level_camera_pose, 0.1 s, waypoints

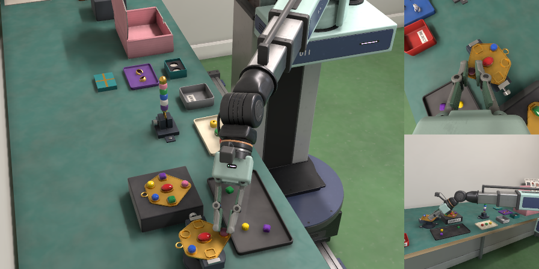R 40 776 729, -16 64 -75, -98 0 22, 14. Camera 858, 0 61 79, 100 0 0
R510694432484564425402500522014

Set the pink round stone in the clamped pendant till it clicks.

R510698432484565426402500522000
